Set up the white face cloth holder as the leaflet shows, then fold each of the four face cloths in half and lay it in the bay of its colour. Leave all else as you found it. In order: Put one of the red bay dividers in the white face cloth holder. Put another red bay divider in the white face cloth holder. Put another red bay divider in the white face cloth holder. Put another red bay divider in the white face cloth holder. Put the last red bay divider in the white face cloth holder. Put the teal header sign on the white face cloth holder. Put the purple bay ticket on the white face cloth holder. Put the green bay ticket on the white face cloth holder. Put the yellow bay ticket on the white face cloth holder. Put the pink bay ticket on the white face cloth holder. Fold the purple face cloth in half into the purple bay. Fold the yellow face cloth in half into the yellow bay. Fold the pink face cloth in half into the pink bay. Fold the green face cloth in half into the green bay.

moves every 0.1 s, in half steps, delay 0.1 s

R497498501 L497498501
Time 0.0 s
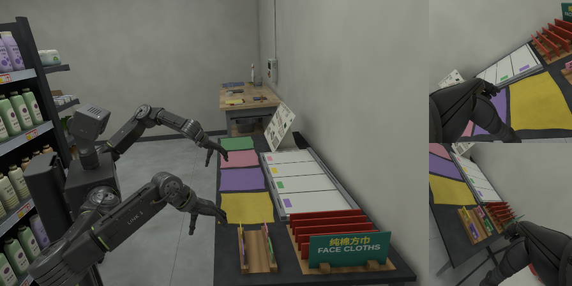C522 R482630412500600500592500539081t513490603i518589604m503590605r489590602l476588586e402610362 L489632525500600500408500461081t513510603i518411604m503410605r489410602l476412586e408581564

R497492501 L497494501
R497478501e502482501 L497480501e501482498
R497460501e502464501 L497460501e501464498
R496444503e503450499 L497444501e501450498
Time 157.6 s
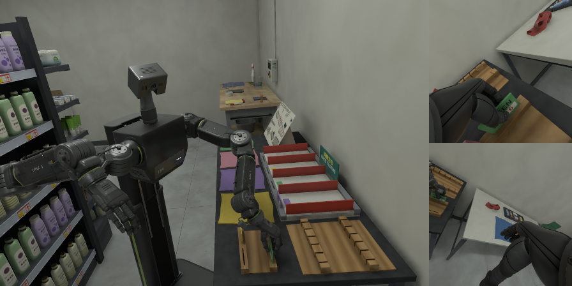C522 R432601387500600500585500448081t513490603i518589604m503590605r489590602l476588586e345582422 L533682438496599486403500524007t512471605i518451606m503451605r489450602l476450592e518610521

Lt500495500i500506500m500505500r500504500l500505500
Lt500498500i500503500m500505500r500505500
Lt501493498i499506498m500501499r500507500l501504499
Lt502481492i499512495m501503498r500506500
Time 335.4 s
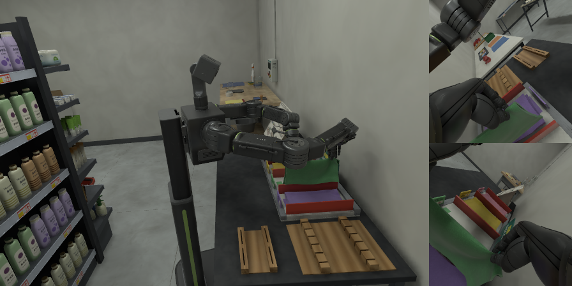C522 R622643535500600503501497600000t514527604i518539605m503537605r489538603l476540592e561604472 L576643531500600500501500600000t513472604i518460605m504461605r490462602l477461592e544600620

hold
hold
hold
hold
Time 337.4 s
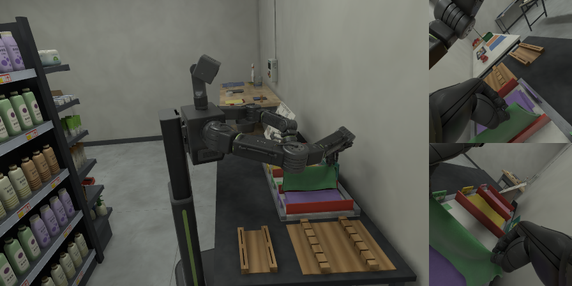C522 R621653537500600504501496600000t514527604i518539605m503537605r489538603l476540592e561608471 L574653535500600499502501600000t513472604i518460605m504461605r490462602l477461592e543605624

R498518549505500498500 L498518549496500500500
R496520548507500499500 L498522549e487512541
R497522546507502499500e510514528 L499524547496500500500
R498526545507502499500 L499526547
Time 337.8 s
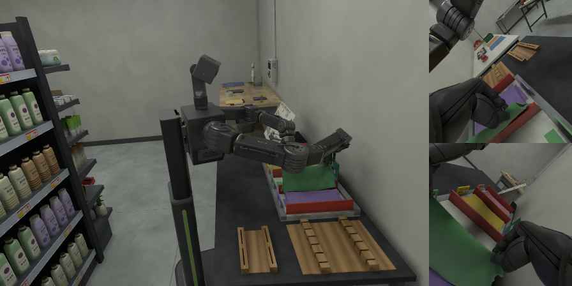C522 R621656545500600507501493600000t514527604i518539605m503537605r489538603l476540592e562611476 L575656543500600497502503600000t513472604i518460605m504461605r490462602l477461592e541608631

R499528543510500499500 L498528545495500502500
R497530542510500499500 L496532544495500502500
R497532539510500499500 L498534540495500502500
R497534535507500499500 L498536538496500500500
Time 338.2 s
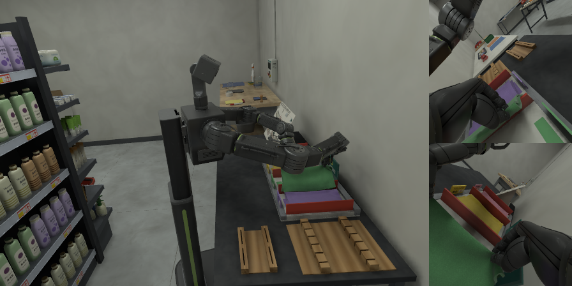C522 R621661552500599512502488599000t514527604i518540605m503537605r489538603l476540592e563613480 L575661550500600494502506600000t513472604i518460605m504461605r490462602l477461592e538611637

R497538530507500499500 L498540533496500500500
R498540529507500499500 L499542531496500500500
R498542529507500499500 L498544529496500500500
R498542529507500499500 L498544529496500500500
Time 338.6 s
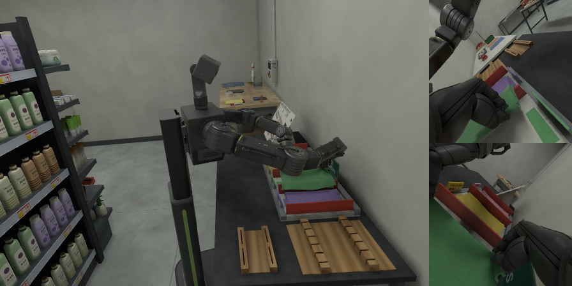C522 R621667557500599516502484599000t514528604i518540605m503537605r489538603l476540592e563618483 L575668555499600492502508600000t513472604i518460605m504461606r490462602l477461592e535616641

R496544528507500499500 L497544530494500499500
R496542528507500499500 L497542530494500499500
R498542529510502499500 L498540533494500499500
R497538530510500499500 L499540536494500499500
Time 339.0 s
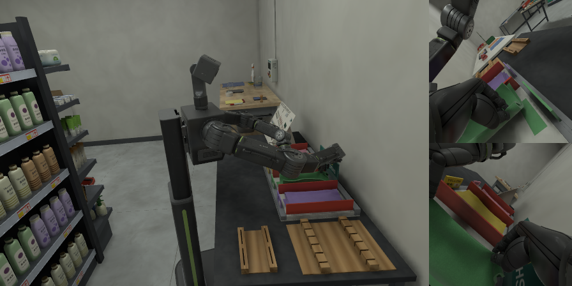C522 R621674561500598520501480598000t514528604i518540605m502537605r489538603l476540592e563622488 L575675560500599488502512599000t513472604i518460605m504461606r490462602l477461592e532621644

R498536533510500499500 L499536538494500499500
R499532536512500500500 L498532540493500501500
R497526535510502499500 L498524538493500501500e481516517
R496518528509502500500 L499518531
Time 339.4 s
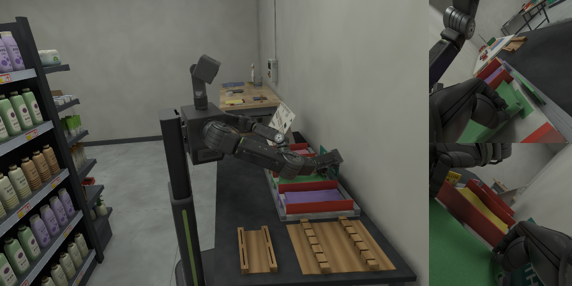C522 R621680567500597526502474597000t514528604i518540605m502538605r489538603l476540592e562627494 L575681566500599485502515599000t513472604i518460605m504461606r490462602l477461592e528626647

R497510519 L498510520
R497502510503500499500 L497504510498500499500
hold
hold
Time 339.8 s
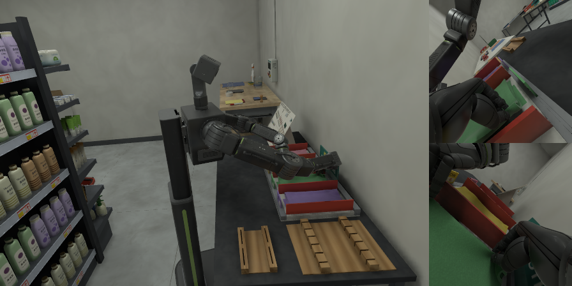C522 R621682570501596529502471596000t514528604i518540605m502538605r489538603l476540592e562629497 L575683569500598483502517598000t513472604i518460605m504461606r490462602l477461592e526627649

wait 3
R496496498t502528488i498484492m502494496r500501500l500501500 L498496499t503472487i497516491m500508495r500499500l500498500
R497494496t501517494i499495497m501502498r500506500l499506501 L498492499t501483494i499505497m499499498r499494500l499494500
Rt499503499i500509501m500510500r500511500l500510500 Lt500496499i500491501m499492499r499487500l499489500
Rt499498500i500512501m500512500r500512500l500511500 Lt500502501i500488501m500488500r500489500l500487500
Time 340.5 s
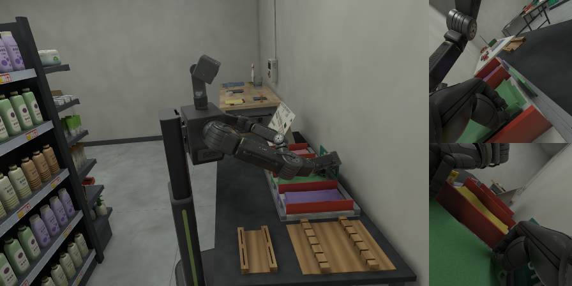C522 R621682570501596529502471596000t514528604i517541605m502539605r489540602l476542592e562629497 L575682569500598482502518598000t513472604i518459605m503460606r490461602l477459592e526627649

Rt499496501i500513501m501513501 Lt500504501i499489500m500489500
Rt499496501i500507499m502509500r500505500l500505500 Lr501495500
Ri500502499m501503500l501503500 Lt500502500i499498499m500497500l501498500
Ri500499499 Li500501500
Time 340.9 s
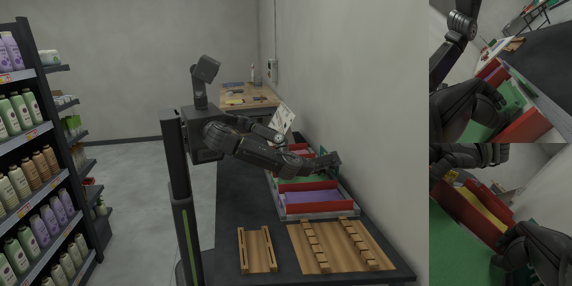C522 R621682570501596529502471596015t513526604i518554606m503553605r489552602l476553592e562629496 L575682569500598482502518598015t513474604i518447605m503447605r490449602l476446592e526627649

Ri500499500 Lm500501500
Rm500499500
R497498501
Rt500501500
R497494501 L499496502
R496488500e504490500 L498488504
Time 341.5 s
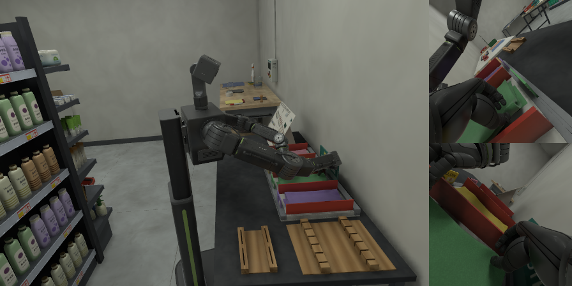C522 R621682570501596529502471596014t513526604i518553605m504553605r489553602l477554592e562629497 L575682569500598482502518598015t513474604i518447605m503447605r490447602l477446592e526627649

R496478498e507484495 L498480508
R496468498 L498470512
R497462496 L497462514
R497458496 L497458514
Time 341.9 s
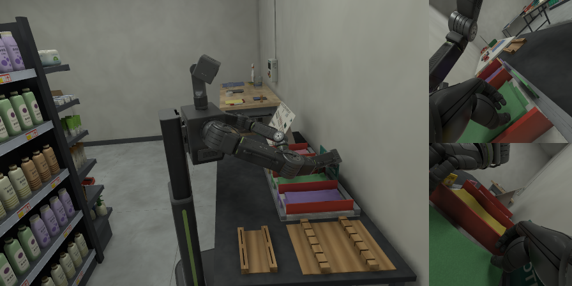C522 R621678570501596529502471596014t513526604i518553605m504553605r489553602l477554592e563627495 L575679570500598483502517598015t513474604i518447605m503447605r490447602l477446592e525626650

R495456497 L495456513
R492454498 L494456511
R489458499 L492460507
R489464499 L492466502
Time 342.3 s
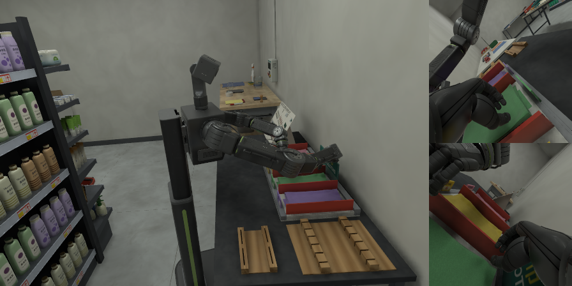C522 R621672569501596529502471596014t513526604i518553605m504553605r489553602l477554592e563624492 L575672572500598483502517598015t513474604i518447605m503447605r490447602l477446592e525622653

R489476499 L495474502
hold
R496494500
hold
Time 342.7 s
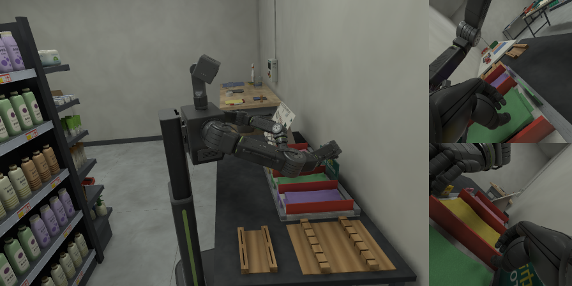C522 R620668569501596529502471596014t513526604i518553605m504553605r489553602l477554592e563623489 L574668572500598483502517598015t513474604i518447605m503447605r490447602l477446592e525620654

hold
hold
R487488499t500493500i500506500m500506500r500506500l500506500 L490492501t500506500i500494500m500494500r500494500l500494500
R475476495t500488500i500511500m500511500r500511500l500509500 L482482504t500511500i500488500m500489500r500489500l500490500
R457462490t500483500i500516500m500516500r500516500l500514500 L473470508t500516500i500484500m500485500r500484500l500486500
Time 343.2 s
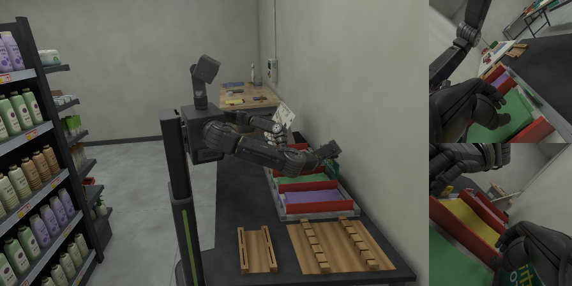C522 R619667569501596529502471596020t513523604i518556605m504556605r489556602l477557592e563623489 L574668572500598483502517598020t513477604i518445605m503444605r490444602l477443592e525620655

R442452484t500482500i500518500m500517500r500518500l500516499 L464462512t500518500i500482500m500483500r500487500l500485500e487474527
R433452481497502501500t500482500i500518500m500517500r501515500l500516498 L458460514t500519500i500482500m500482500r500483500l500485498e483472532
R428458477492504502500t500482499i500516500m500518500r501515499l500515496 L455462516502498501500t500518500i500485500m500481500r500484500l500486496
R426462473487506502500t500485499i500514499m500516500r500514500l500511496e485460439 L454466518506496501500t500515499i500486499m500484500r500485500l500488494
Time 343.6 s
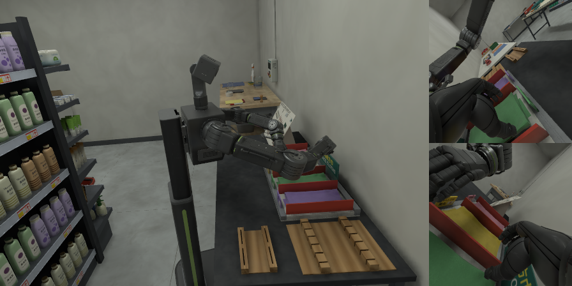C522 R611660567501596528503472596062t513502605i518578605m503577605r489576603l477577591e561620480 L568662574500598483502517598063t513498605i518422606m503423606r490425603l477423591e522617659

R425466470485508503500l500508496e484454441 L453468520508492502500
R424468467485510503500i500504499r500506500l500505497 L452470521511490501500t500504499i500495499r500493499l499494497
R424472465485510503500r500503500 L449470522511490501500
R424474460484510505500t500499500 L448472524511490501500
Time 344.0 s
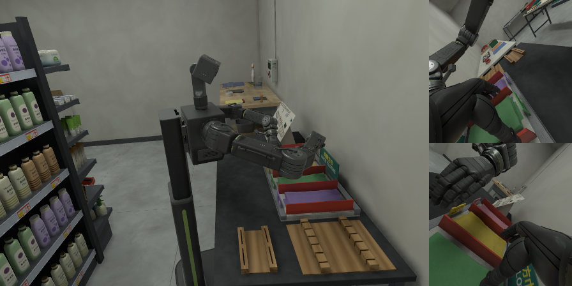C522 R599655562502598520508480598081t512490603i518589604m503590605r489588603l477587586e559613469 L561657577501599487497513599081t513510603i518411604m503411606r490412602l477415587e519612664

R423476458484508505500 L449474527511490501500
R423478453482508504500 L449476527511490501500
R421482449483508502500 L448478528511490501500
R421484445483510502500l500499501 L447480530510490503500
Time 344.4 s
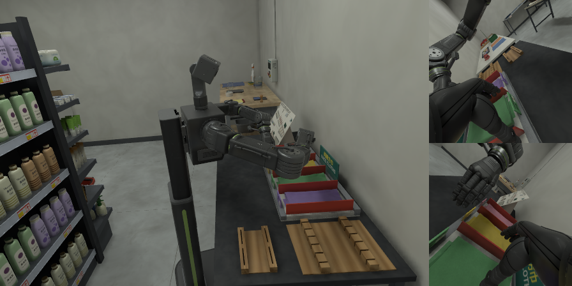C522 R587652554501599511513489599081t512489603i518589604m503590605r489590603l477587586e554608461 L553653582501600493491507599081t513510603i518411604m503410606r490410602l476412586e514608669

R422488443485510503500 L446482532511490501500
R432492449485508503500l500501500 L452486529508490502500
R445496458489506503500 L462490523508492502500
R465498472 L476494514
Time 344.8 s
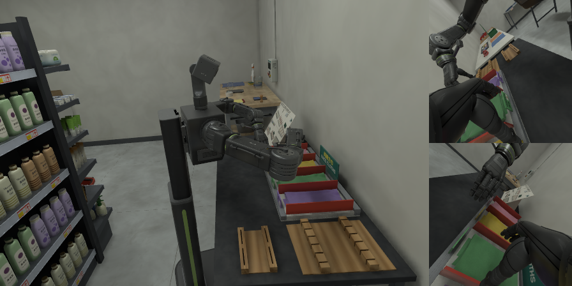C522 R575650545500600503518497598081t512490603i518589604m503590605r489590603l477587586e547604452 L545650587500600498486502599081t513510603i518411604m503410606r490410602l476412586e507604674

hold
R494500494497500501500
hold
hold
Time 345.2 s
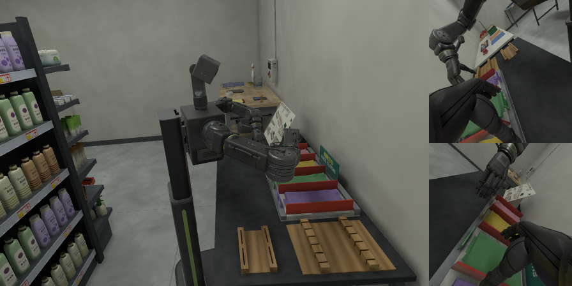C522 R573650543500600501519499598081t512489603i518589604m503590605r489590603l477587586e545603449 L543650588500600500484500599081t513510603i518411604m503410606r490410602l476412586e505603676

hold
hold
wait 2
B497501500
B487503500
